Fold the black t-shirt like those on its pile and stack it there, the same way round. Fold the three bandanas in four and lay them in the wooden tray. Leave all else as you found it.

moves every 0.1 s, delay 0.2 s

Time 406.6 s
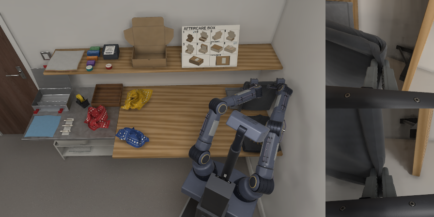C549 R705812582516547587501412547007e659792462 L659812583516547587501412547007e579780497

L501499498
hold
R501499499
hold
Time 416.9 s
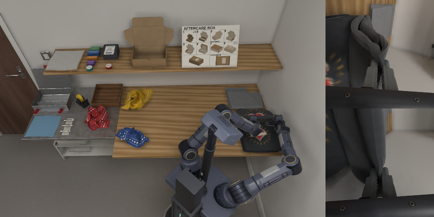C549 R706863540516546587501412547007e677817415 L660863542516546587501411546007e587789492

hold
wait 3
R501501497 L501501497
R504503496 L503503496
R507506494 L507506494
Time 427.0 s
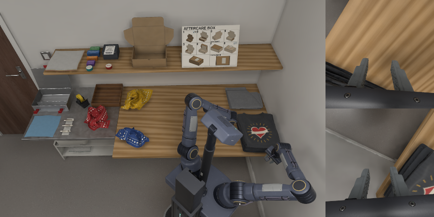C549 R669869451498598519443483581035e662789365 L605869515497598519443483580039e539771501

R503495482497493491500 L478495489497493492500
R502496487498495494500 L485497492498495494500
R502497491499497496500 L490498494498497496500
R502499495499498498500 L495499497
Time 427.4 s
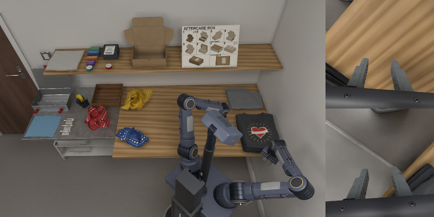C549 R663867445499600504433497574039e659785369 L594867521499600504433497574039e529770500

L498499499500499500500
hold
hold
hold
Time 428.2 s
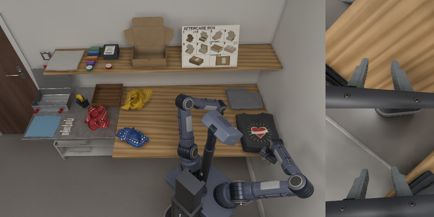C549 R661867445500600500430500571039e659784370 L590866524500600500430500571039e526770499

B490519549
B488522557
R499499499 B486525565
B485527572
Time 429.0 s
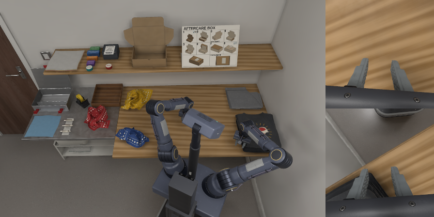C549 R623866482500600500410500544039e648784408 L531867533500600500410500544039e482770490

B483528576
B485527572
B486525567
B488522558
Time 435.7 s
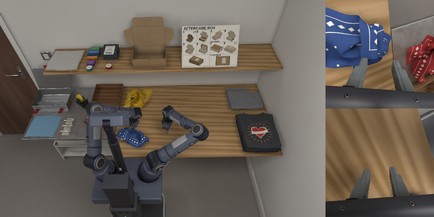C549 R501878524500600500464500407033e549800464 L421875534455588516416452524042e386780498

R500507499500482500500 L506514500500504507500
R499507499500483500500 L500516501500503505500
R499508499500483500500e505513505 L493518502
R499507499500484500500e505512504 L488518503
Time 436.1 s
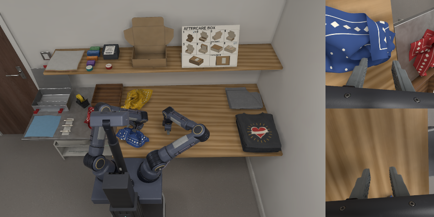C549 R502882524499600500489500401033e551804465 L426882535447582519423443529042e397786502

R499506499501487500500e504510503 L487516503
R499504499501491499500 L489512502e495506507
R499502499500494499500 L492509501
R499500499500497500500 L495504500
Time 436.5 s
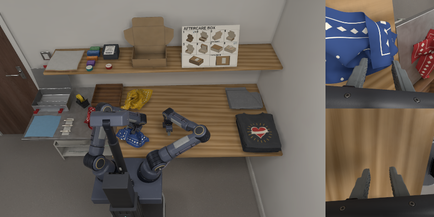C549 R502885524499600500511500401033e553808467 L422889537446582520423443529042e398789504

hold
hold
hold
hold
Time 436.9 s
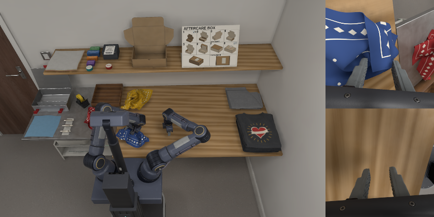C549 R502885524500600500515500401033e553809467 L420891537446582520423443529042e397790506

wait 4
L499500500500500500490
R498499499 L499500500500500500490
L498500499500500500490
R499499499
L499499499
L500499499500500500503
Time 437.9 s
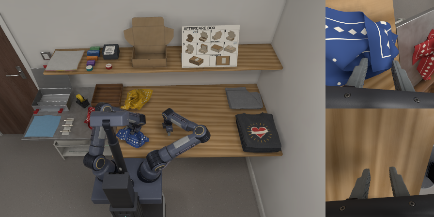C549 R502885524500600500515500401033e553809467 L420891537446582520423443529035e397790506

L500500499500500500493
L499500499
hold
hold
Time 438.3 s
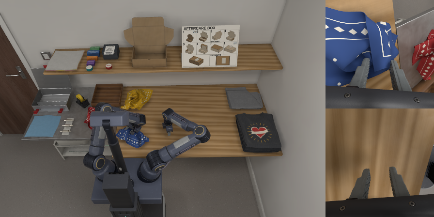C549 R502885524500600500515500401033e553809467 L420891537446582520423443529035e397790506

hold
hold
L499500499501500500490
L499500499501500500490
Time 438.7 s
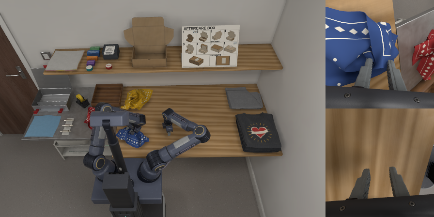C549 R502885524500600500515500401033e553809467 L420891537446582520423443529025e397790506

hold
hold
L499500500500500499493
hold
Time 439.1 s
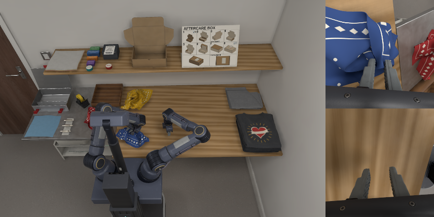C549 R502885524500600500515500401033e553809467 L420891537446582520424442529015e397790506

L498500499500500500503
L499499499
L499499499500500500495
hold
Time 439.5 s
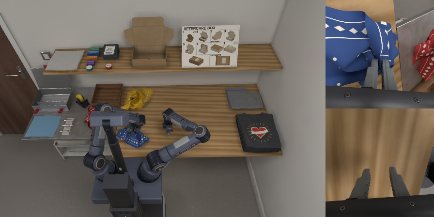C549 R502885524500600500515500401033e553809467 L420892537446582520423443529006e397790506

L499500499
hold
hold
hold
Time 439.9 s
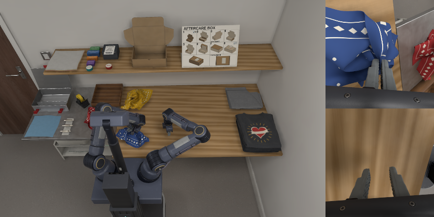C549 R502885524500600500515500401033e553809467 L420892537446582520423443529002e397790506

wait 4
R498500499 L498498499501498499500
R497500499 L498497498501496497500
R495500499 L497495497502493495500
R494501499 L496493496503491494500
R493501499 L495491496504489493500
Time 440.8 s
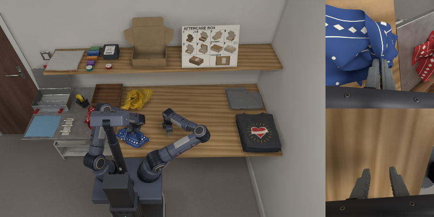C549 R501886524500600500515500401033e553809467 L419891537447583519421444526002e396790505

R492502499 L495490495504487491500
R491502499 L495490495505485491500
R491502499 L495491495505485491500
R491502499 L495492495505486491500
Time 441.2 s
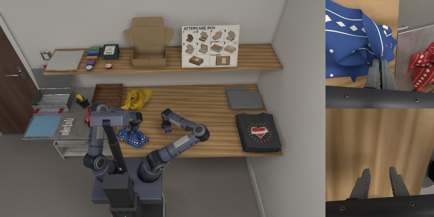C549 R499886524500600500515500401033e552810469 L418888536453587516413452510002e391785503

R490502499500499499500 L495493495504486491500
R489502499 L495495495504485492500
R489502499 L495496495503484493500
R490502499 L495496495502484494500
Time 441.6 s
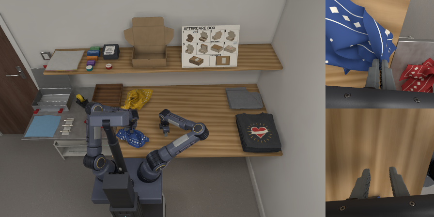C549 R495888524500600500515500401033e551810473 L416885534462592513408464488002e384781499

R489501499e498505509 L495496495502483495500e489498497
R489501499 L495497495502483495500
R489502499 L495497495502483495500
R489502499 L495497495502483495500
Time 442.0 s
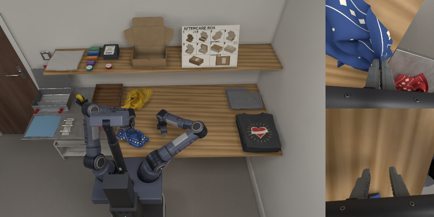C549 R491889524501600500516500401033e550811477 L414883532468594508411473465002e380779497

R489502499 L495497495502483495500
R488502499 L495497495502483495500
R487502498 L495497495501483495500
R487501498 L496498496501483495500
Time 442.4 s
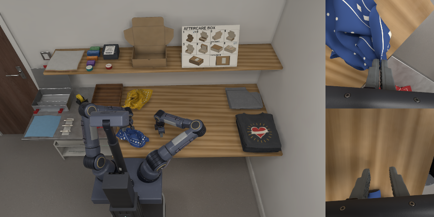C549 R487890524501600500516500401033e548812480 L413882530474596503421480443002e376777494

R488502498 L495498496502483495500
R488502498 L495498496502483495500
R487502498 L496498495502484495500
R487502499e495506512 L496498495502484495500
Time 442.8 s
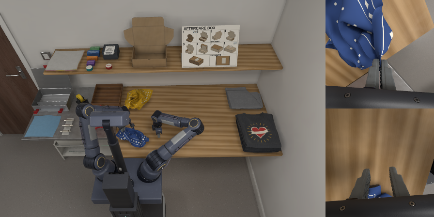C549 R482891524501600500516500401033e546812485 L411881529480598500436487424002e373775492

R486502499 L496498495502483495500
R486502499 L495498496502483495500
R486502498 L495499495502483495500
R486501498 L496499495502483495500
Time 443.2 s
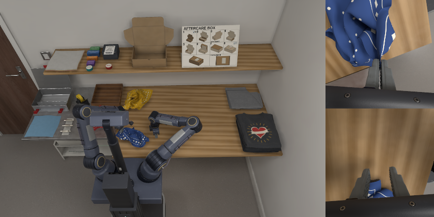C549 R476892524501600500516500401033e543814489 L409881527488599498456493410002e370773488

R487501498 L496499496502484495500
R488502498 L497499496501485495500
R489502499 L497499496501488496500
R491501499 L497499497501491497500
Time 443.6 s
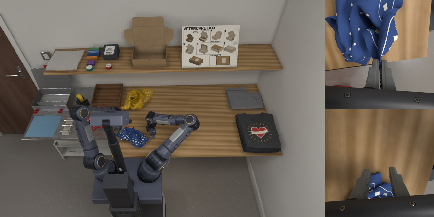C549 R470893524501600500516500401033e540814494 L408880526496600499479498402002e367771484

R495500499 L498499498501494499500
hold
R499499499 L500500499500499500500
hold
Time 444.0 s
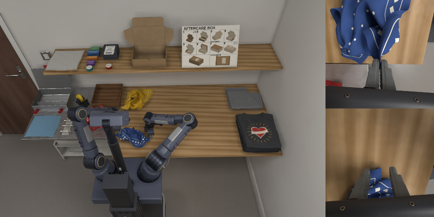C549 R467894523501600500516500401033e537815497 L407880525500600500493500400002e365770482

hold
hold
R498501500 L500499499
R495504500
R491507501501500501500
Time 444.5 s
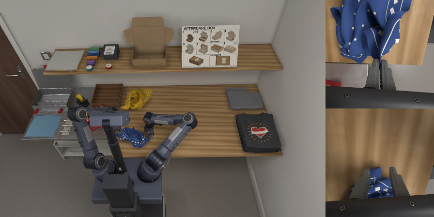C549 R467894523500600500516500401033e537814497 L407880525500600500494500400002e366771482

R489509502502500501500e494510510
R488512502503501501500e494512511
R489516501
R491518501502500500500
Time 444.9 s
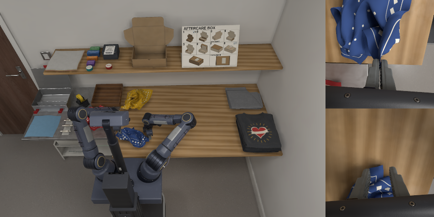C549 R464897524500600501516501401033e535817500 L407880525500600500494500400002e366771482

R493518501502500500500
R495516500
R497514499
R499510499
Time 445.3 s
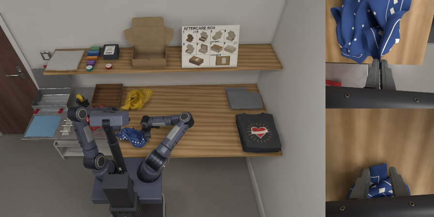C549 R460904525499600504515504401033e532821505 L407880525500600500494500400002e366770482

R499507499
hold
hold
R500500499500500500497
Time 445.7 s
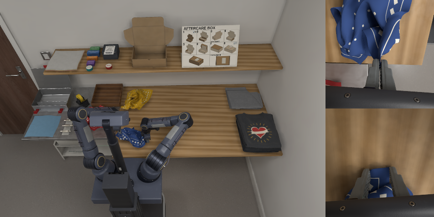C549 R459909525499600504515505401033e531824507 L407880525500600500494500400002e366770482

R500500499500500500496
R500499499501500500509
hold
hold
hold
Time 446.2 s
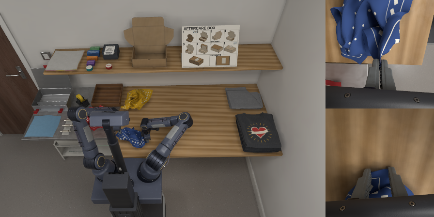C549 R459910525499600505515505401029e531824507 L407880525500600500494500400002e366770482

hold
hold
hold
R501500500e504504499
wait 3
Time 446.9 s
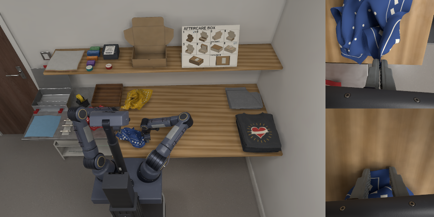C549 R459910525499600505515505401032e531825506 L407880525500600500494500400002e366771482

hold
R499502499
R499504499
R500504499
hold
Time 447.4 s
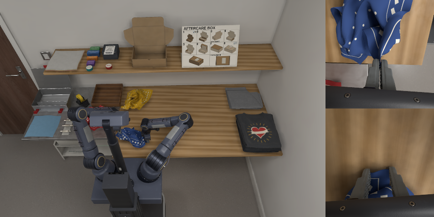C549 R459910525499600505515505401032e531825507 L407880525500600500494500400002e365771482

R500502499
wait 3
R500501499
hold
hold
R500501499500500500492
R500501500
R500502501500500500490
R500501501
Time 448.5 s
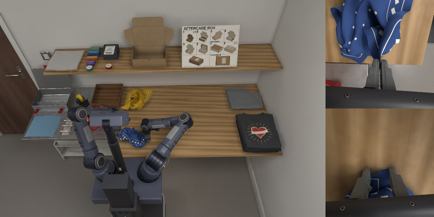C549 R459911525499600505515505401032e531826507 L407880525500600500494500400002e365771482

R500501501500500500490
hold
R499501501500500500495
hold
